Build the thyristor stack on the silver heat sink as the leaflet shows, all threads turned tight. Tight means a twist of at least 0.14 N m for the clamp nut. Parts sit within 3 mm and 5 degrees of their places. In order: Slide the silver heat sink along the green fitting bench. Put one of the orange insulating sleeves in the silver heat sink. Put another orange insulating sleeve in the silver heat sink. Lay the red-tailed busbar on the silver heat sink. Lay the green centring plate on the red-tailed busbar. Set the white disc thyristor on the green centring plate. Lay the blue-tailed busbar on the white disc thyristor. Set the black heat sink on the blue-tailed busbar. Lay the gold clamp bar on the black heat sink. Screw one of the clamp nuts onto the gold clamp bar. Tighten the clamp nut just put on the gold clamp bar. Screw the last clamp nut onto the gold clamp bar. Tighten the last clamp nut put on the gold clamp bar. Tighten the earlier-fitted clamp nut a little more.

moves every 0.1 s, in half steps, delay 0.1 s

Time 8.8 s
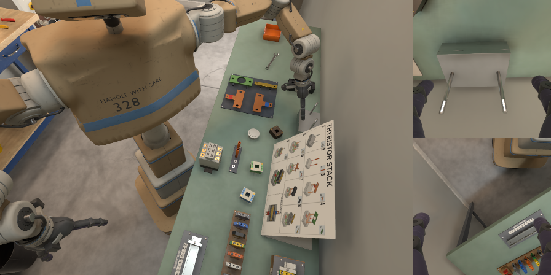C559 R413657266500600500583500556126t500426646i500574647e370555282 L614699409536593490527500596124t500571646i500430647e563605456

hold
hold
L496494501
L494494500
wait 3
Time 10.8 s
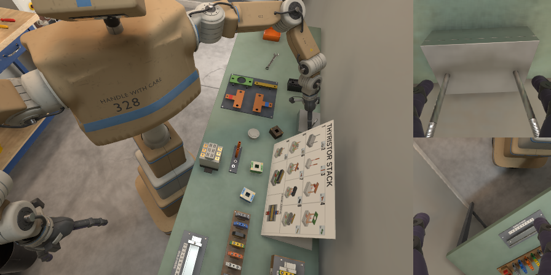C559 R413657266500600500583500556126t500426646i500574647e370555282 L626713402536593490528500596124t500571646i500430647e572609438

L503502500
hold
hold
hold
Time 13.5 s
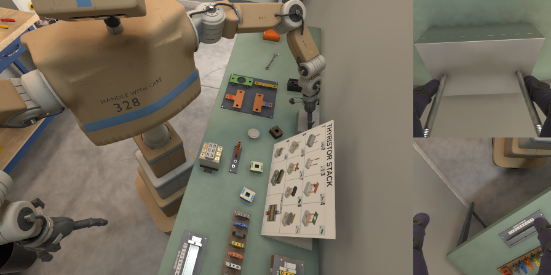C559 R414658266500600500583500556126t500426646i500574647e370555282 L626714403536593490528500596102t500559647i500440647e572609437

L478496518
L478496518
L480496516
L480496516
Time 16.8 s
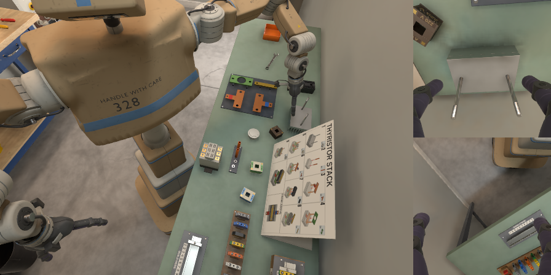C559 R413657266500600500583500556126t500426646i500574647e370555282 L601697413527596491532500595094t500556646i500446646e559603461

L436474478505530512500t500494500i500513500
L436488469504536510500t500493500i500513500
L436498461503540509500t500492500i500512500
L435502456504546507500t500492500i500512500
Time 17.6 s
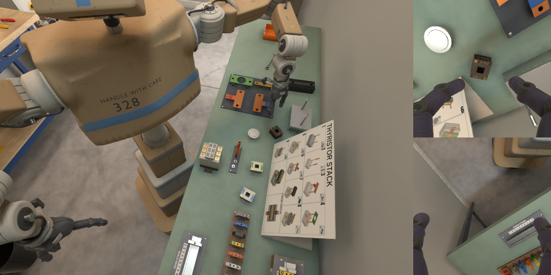C559 R413658266500600500583500556126t500426646i500574647e370555282 L577694399511599488575499566051t500540646i500473646e564603456

L437504455504544504500t500488500i500502500
L437504455504544504500t500499499i500504499e531502433
L437506455506546503500t500495498i500512497
L439504455507546502500t500497500i500502500
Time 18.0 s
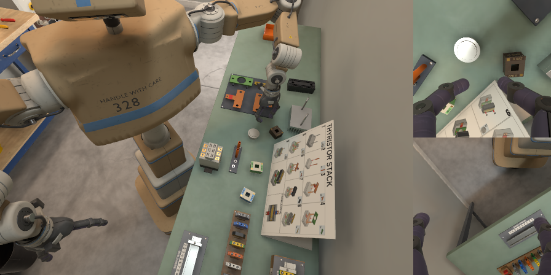C559 R413657266500600500583500556126t500426646i500574647e370555282 L563696388504599490593500535034t500529646i500478646e571604440

L437506455507546502500t500490499i500508498
L437504455507546502500t500498501i500494502
L437504455507544502500
L442504458506542500500t500502501
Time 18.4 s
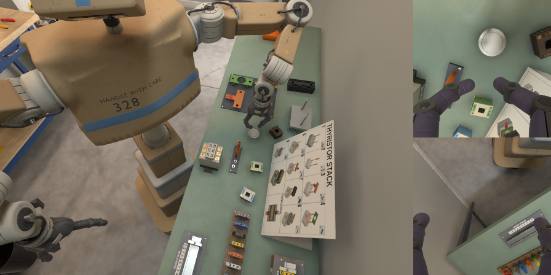C559 R413658266500600500583500556126t500426646i500574647e370555282 L550698379501600495600500503024t500522645i500481646e575606421

L448504461506538500500
L454504469506532500500i500499500e495504418
L464502476503524500500e493498436
L475500485500516500500e493500460
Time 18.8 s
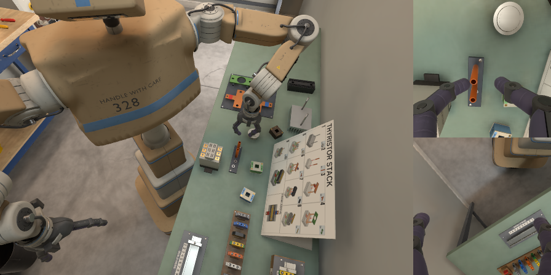C559 R413658266500600500583500556126t500426646i500574647e370555282 L541699372500600499598500479030t500523646i500477647e575607407

L485500492500510500500
L492498497500506500500
L497498500
R499498501
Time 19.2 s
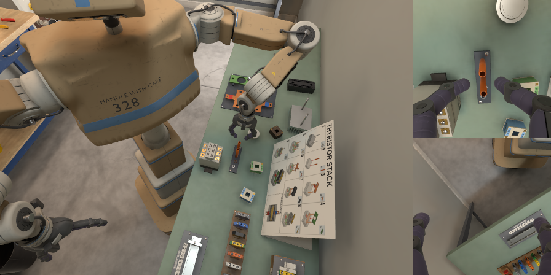C559 R413658266500600500583500556126t500426646i500574647e370555282 L537700369500600499596500471030t500523646i500477647e574608400

hold
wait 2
L500498503
L501498504
hold
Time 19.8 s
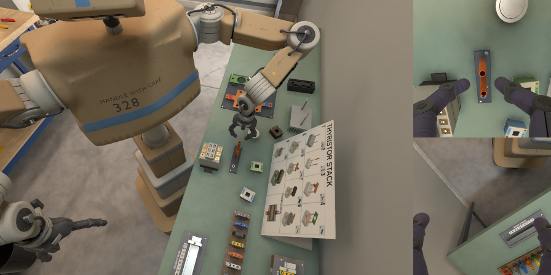C559 R413658266500600500583500556126t500426646i500574647e370555282 L537700369500600499596500471030t500523646i500477647e574608401

hold
hold
L499504501
L499510501
L499520499
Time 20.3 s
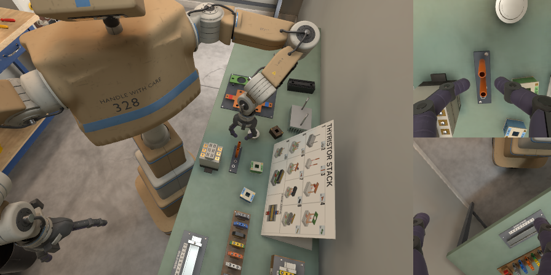C559 R413658266500600500583500556126t500426646i500574647e370555282 L538701370500600499596500471030t500523646i500477647e574608401

L497528497
L497534497
L499536499500500500500
L499530501
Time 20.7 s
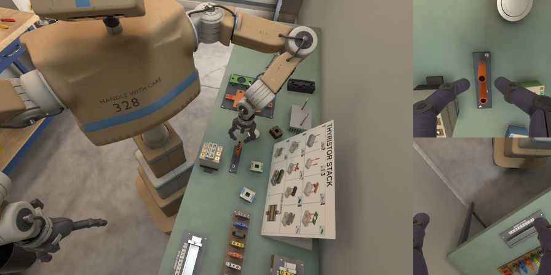C559 R413658266500600500583500556126t500426646i500574647e370555282 L537706369500600500596500471030t500523646i500477647e573612400

L499522501
L499514501
L499506501
hold
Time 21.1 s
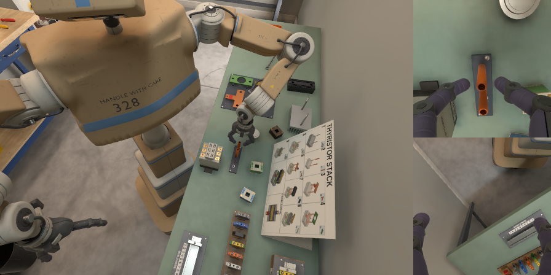C559 R413658266500600500583500556126t500426646i500574647e370555282 L537712368500600500596500471030t500523646i500477647e572616399

L500500503
Lt500495500i500505500
hold
Lt500495500i500505500
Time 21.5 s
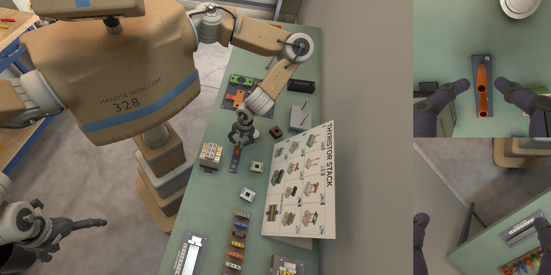C559 R413658266500600500583500556126t500426646i500574647e370555282 L537712369500600500596500471025t500521646i500479647e572616400

Lt500495500i500505500
Lt500495500i500505500
Lt500495500i500505500
Lt500495500i500505500
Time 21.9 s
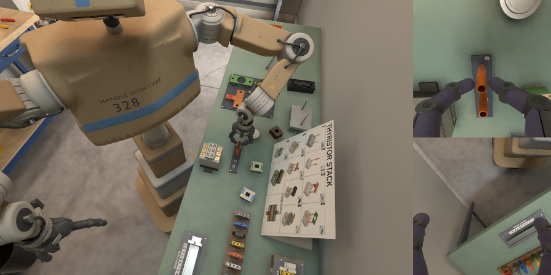C559 R413658266500600500583500556126t500426646i500574647e370555282 L537712369500600500596500471015t500515646i500484647e572616400

Lt500495500i500505500
Lt500498499i500504498
Lt500496498i500508497
hold
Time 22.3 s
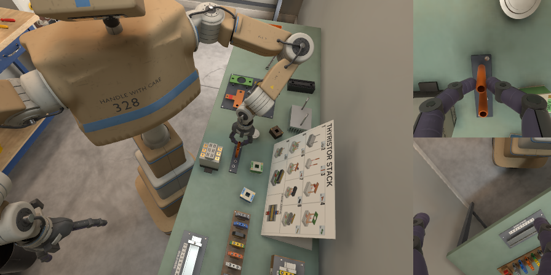C559 R413658266500600500583500556126t500426646i500574647e370555282 L537712369500600500596500471010t500513647i500486647e572616400

Lt500494498i500508497
hold
hold
L499492501
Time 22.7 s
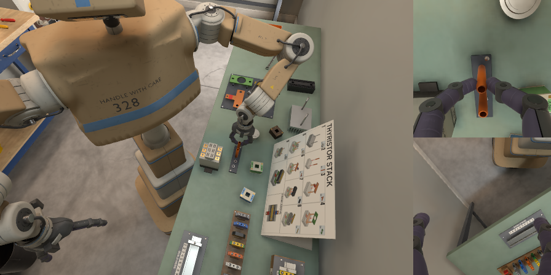C559 R413658266500600500583500556126t500426646i500574647e370555282 L537712369500600500596500471009t500512646i500487647e572616400

L499484501
L499474501
L499464501
L501454504
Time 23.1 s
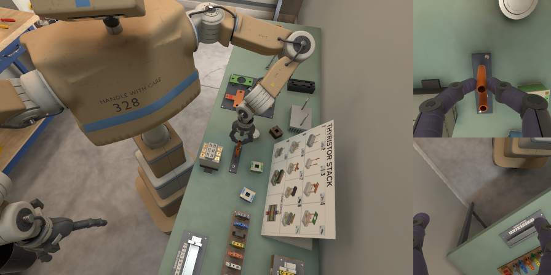C559 R413658266500600500583500556126t500426646i500574647e370555282 L537708368500600499596500471009t500512646i500487647e573613400

L505446506
L515440510e509454519
L526442517e509442527
L543450529e511448553
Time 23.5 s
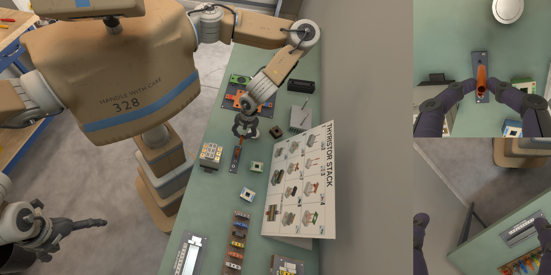C559 R413658266500600500583500556126t500426646i500574647e370555282 L541696370500600499596500471009t500512646i500487647e575604404

L557456538
L572464548
L586470554
L591476557
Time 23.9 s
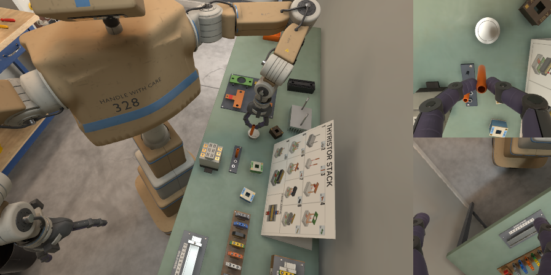C559 R413658266500600500583500556126t500426646i500574647e370555282 L552690378500600499596500471008t500512646i500487647e576599418

L595476559
L593478559
L595476559
L595476559
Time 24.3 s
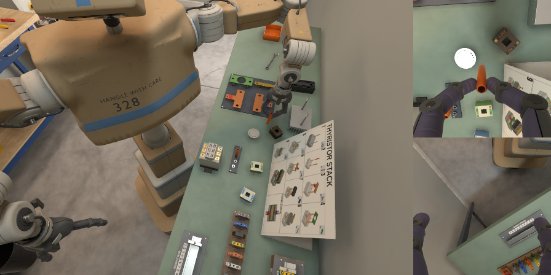C559 R413658266500600500583500556126t500426646i500574647e370555282 L575685391499600499596501471008t500512646i500487647e571600442

L595476559
L595478559501500499500
L594476557
L595476559
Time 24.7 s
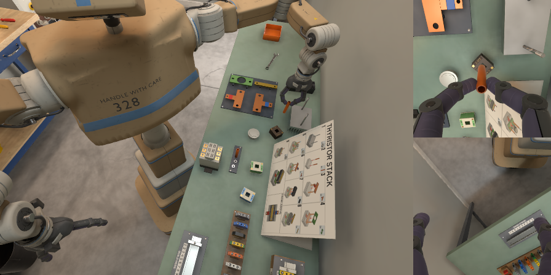C559 R413658266500600500583500556126t500426646i500574647e370555282 L592681402498600499596501471008t500512646i500487647e569600446

L597474557
L589476554
L582476550502500496500e514474457
L565482541e514474454
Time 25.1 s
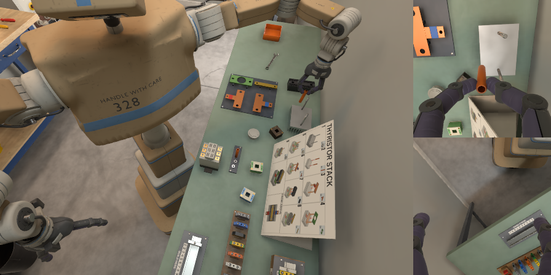C559 R413658266500600500583500556126t500426646i500574647e370555282 L613677415498600499596502471008t500512646i500487647e571596442

L553482530
L536486521
L522490512
L510494507
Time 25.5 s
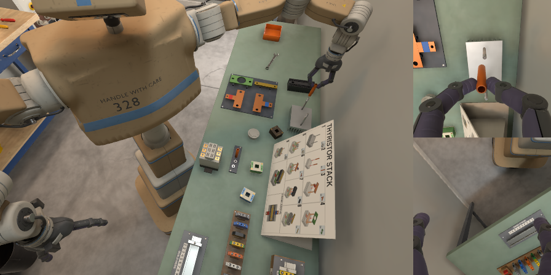C559 R413658266500600500583500556126t500426646i500574647e370555282 L622675420499600499596501471008t500512646i500487647e573593434

hold
hold
hold
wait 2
L494494500
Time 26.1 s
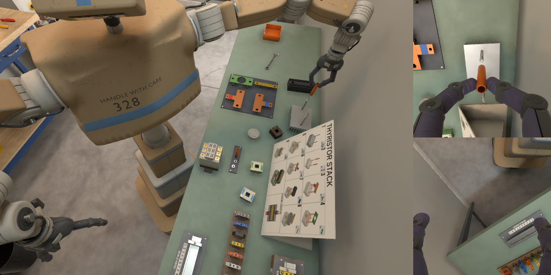C559 R413658266500600500583500556126t500426646i500574647e370555282 L623674420500600499596500471008t500512646i500487647e573593434

L493494498
hold
hold
hold
L497500503
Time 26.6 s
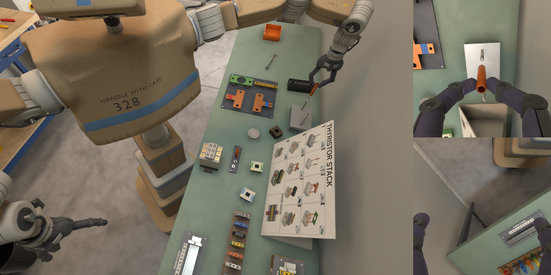C559 R413658266500600500583500556126t500426646i500574647e370555282 L622674419500600499596500471008t500512646i500487647e573593434

L498506504500498500500
L498512507
L498516510
L498516507
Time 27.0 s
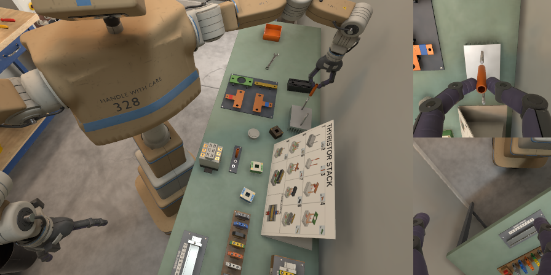C559 R413658266500600500583500556126t500426646i500574647e370555282 L623677421499600499596500472008t500512646i500487647e573594434

L498516504
L497514503
L496512501
L496510501
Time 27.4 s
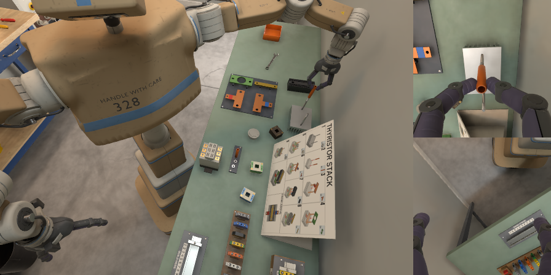C559 R413658266500600500583500556126t500426646i500574647e370555282 L623681421499600499596500472008t500512646i500487647e573595434

L496508501
L496504501
L497500500
L497498500
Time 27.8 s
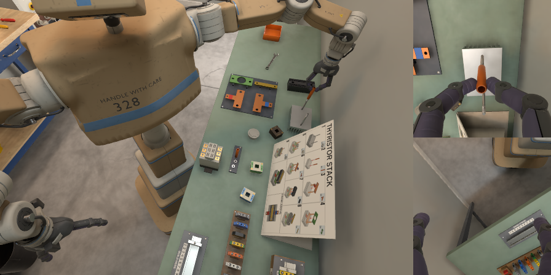C559 R413658266500600500583500556126t500426646i500574647e370555282 L623683421499600499596500472008t500512646i500487647e573596433

hold
hold
L496502501
L496510501
L496524501e505520493
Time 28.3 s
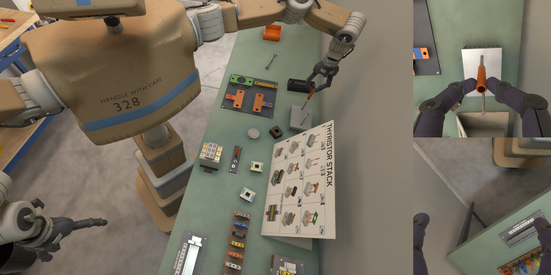C559 R413658266500600500583500556126t500426646i500574647e370555282 L623684421499600499596500472008t500512646i500487647e573597433

L494534500e505528493
L496546501
L497550500
L497548500
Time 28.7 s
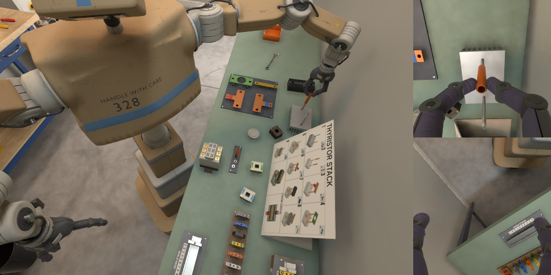C559 R413658266500600500583500556126t500426646i500574647e370555282 L623694421499600500596501472008t500512646i500487647e574602431

L496542501
L496532501
L497524500
L499514501
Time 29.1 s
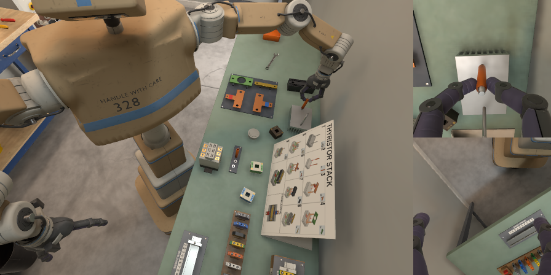C559 R413658266500600500583500556126t500426646i500574647e370555282 L623701421499600500596501472008t500512646i500487647e574606430

L499504501
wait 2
L496496501t500496498i500506498
Lt500499499i500502499
Lt500501500i500499500
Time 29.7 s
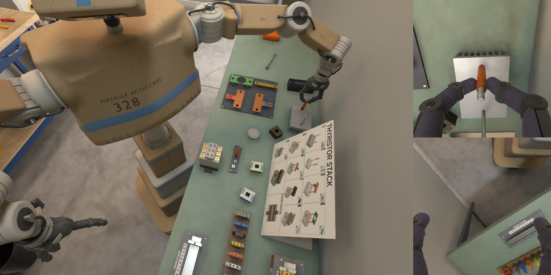C559 R413658266500600500583500556126t500426646i500574647e370555282 L623703421499600499596500472009t500512646i500487647e574607429

Lt500503500i500497500
Lt500505500i500495500
Lt500511500i500490500
Lt500509500i500492500
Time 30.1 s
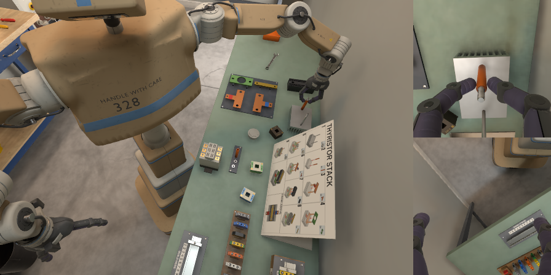C559 R413658266500600500583500556126t500426646i500574647e370555282 L623703421499600499596500472015t500515646i500484647e574607429

Lt500505500i500495500
hold
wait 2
L497492500
L497486500
